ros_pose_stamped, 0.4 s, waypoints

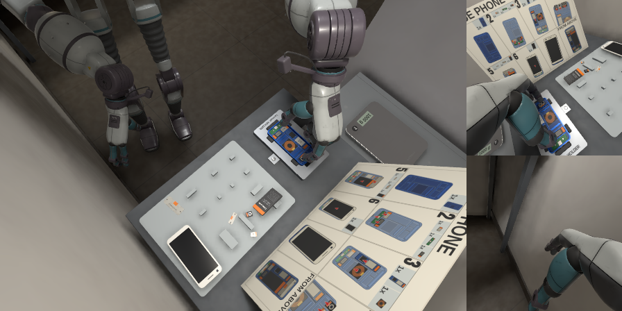R 338 -121 573, 1 1 -100, 82 -57 0, 119, tips 21 -14 152, 30 130 154, 6 130 154. L 638 305 895, -16 -20 -97, -97 -17 19, 53, tips 21 -8 153, 21 -108 155, 9 -54 92. Base. Camera 832 25 1482, -33 19 -93, 38 92 5
right_pose: {position: {x: 0.3378, y: -0.1215, z: 0.5729}, orientation: {x: -0.886, y: -0.465, z: -0.004, w: 0.002}}
right_gripper: {position: 0.1190}
right_thumb: {thumb_x: 0.0213, thumb_y: -0.0137, thumb_z: 0.1519}
right_index: {index_x: 0.0299, index_y: 0.1296, index_z: 0.1536}
right_middle: {middle_x: 0.0058, middle_y: 0.1303, middle_z: 0.1545}
left_pose: {position: {x: 0.6376, y: 0.3055, z: 0.8947}, orientation: {x: 0.764, y: -0.632, z: 0.002, w: 0.129}}
left_gripper: {position: 0.0531}
left_thumb: {thumb_x: 0.0215, thumb_y: -0.0077, thumb_z: 0.1531}
left_index: {index_x: 0.0211, index_y: -0.1083, index_z: 0.1547}
left_middle: {middle_x: 0.0087, middle_y: -0.0541, middle_z: 0.0924}
base: {forward: 0.0000, left: 0.0000, turn_left: 0.000}

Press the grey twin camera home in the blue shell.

right_pose: {position: {x: 0.3377, y: -0.1215, z: 0.5729}, orientation: {x: -0.886, y: -0.465, z: -0.004, w: 0.002}}
right_thumb: {thumb_x: 0.0212, thumb_y: -0.0135, thumb_z: 0.1519}
right_index: {index_x: 0.0300, index_y: 0.1295, index_z: 0.1536}
right_middle: {middle_x: 0.0057, middle_y: 0.1302, middle_z: 0.1545}
left_pose: {position: {x: 0.6301, y: 0.3056, z: 0.8990}, orientation: {x: 0.769, y: -0.635, z: -0.034, w: 0.069}}
left_gripper: {position: 0.0535}
left_thumb: {thumb_x: 0.0219, thumb_y: -0.0077, thumb_z: 0.1537}
left_index: {index_x: 0.0211, index_y: -0.1082, index_z: 0.1547}
left_middle: {middle_x: 0.0087, middle_y: -0.0543, middle_z: 0.0921}
base: {forward: 0.0001, left: -0.0001, turn_left: 0.000}
